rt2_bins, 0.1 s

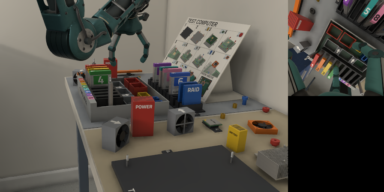R 320 359 147, 3 27 -96, 14 -95 -26, 138, tips 0 -116 131, 50 29 152, -51 29 154. Base. Camera 161 -608 331, 22 92 -32, 98 -22 3

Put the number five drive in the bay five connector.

0 145 132 128 128 129 127 17 128 128 128 128 128 128 128 128 128 128 128 128
